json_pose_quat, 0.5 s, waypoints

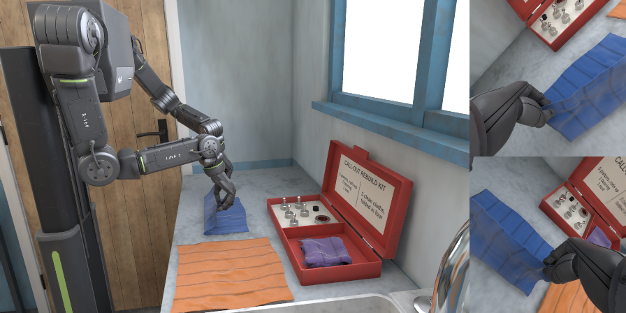R 363 -31 90, -37 0 -93, 93 0 -37, 0, tips 11 42 102, 18 45 106, 2 47 105, -11 39 103, -23 41 92. L 373 189 88, -41 -1 -91, -91 0 41, 0, tips 15 -41 102, 17 -48 106, 4 -45 105, -11 -40 102, -23 -41 92. Base. Camera 348 -926 514, 8 96 -28, 99 -9 -5
{"right": {"position": [0.363, -0.031, 0.090], "rotation": [0.133, -0.693, -0.696, 0.135], "gripper": 0.000, "thumb": [0.011, 0.042, 0.102], "index": [0.018, 0.045, 0.106], "middle": [0.002, 0.047, 0.105], "ring": [-0.011, 0.039, 0.103], "little": [-0.023, 0.041, 0.092]}, "left": {"position": [0.373, 0.189, 0.088], "rotation": [0.149, 0.694, -0.690, -0.145], "gripper": 0.000, "thumb": [0.015, -0.041, 0.102], "index": [0.017, -0.048, 0.106], "middle": [0.004, -0.045, 0.105], "ring": [-0.011, -0.040, 0.102], "little": [-0.023, -0.041, 0.092]}, "base": [0.000, 0.000, 0.000]}

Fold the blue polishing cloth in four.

{"right": {"position": [0.377, -0.029, 0.082], "rotation": [0.132, -0.693, -0.696, 0.134], "thumb": [0.017, 0.066, 0.086], "index": [0.016, 0.025, 0.096], "middle": [0.004, 0.038, 0.101]}, "left": {"position": [0.385, 0.190, 0.078], "rotation": [0.146, 0.694, -0.689, -0.148], "thumb": [0.017, -0.065, 0.086], "index": [0.016, -0.027, 0.096], "middle": [0.004, -0.037, 0.101], "ring": [-0.011, -0.041, 0.102], "little": [-0.023, -0.042, 0.092]}}
